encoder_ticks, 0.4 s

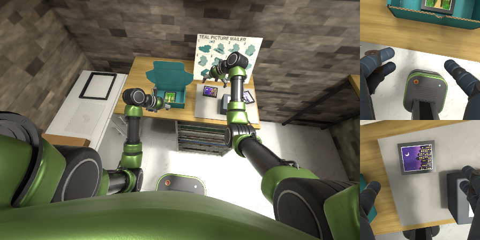R joints -3 34 77 36 -90 99, 721 -129 150, 26 -5 -96, -9 -100 3, 117, tips 0 -68 145, 12 66 147, -12 67 146. L joints 3 -2 124 40 -98 99, 502 178 136, 34 3 -94, 9 -100 0, 71, tips 0 45 145, 12 -44 146, -12 -43 146. Torso joints 729. Base. Camera 98 8 815, 45 6 -89, 13 -99 0
2010,2434,2928,2454,1024,3179,117,0,-68,145,12,66,147,-12,67,146,2088,2029,3460,2500,929,3177,71,0,45,145,12,-44,146,-12,-43,146,729,0,0,2048

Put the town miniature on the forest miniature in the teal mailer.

2009,2498,2754,2459,1118,3111,117,0,-68,145,12,67,147,-12,66,146,2088,2029,3462,2500,928,3177,71,0,45,145,12,-44,146,-12,-44,146,729,0,0,2048
